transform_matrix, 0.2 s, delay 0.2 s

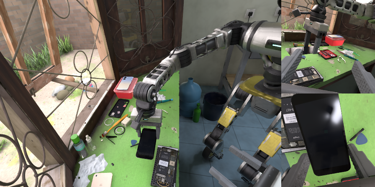R 616 -164 95, 4 5 -100, 71 -71 -1, 66. L 538 92 186, 7 -100 0, -100 -7 0, 86. Camera 807 162 586, -39 -71 -59, -83 54 -10
right matrix: 0.705 0.708 0.041 0.616 0.706 -0.706 0.053 -0.164 0.066 -0.008 -0.998 0.095; gripper: 0.066
left matrix: 0.002 -0.998 0.068 0.538 0.001 -0.068 -0.998 0.092 1.000 0.002 0.000 0.186; gripper: 0.086

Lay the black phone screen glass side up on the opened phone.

right matrix: 0.788 0.614 0.052 0.622 0.612 -0.789 0.044 -0.165 0.068 -0.003 -0.998 0.084; gripper: 0.060
left matrix: 0.002 -0.998 0.068 0.537 0.001 -0.068 -0.998 0.092 1.000 0.002 0.001 0.186
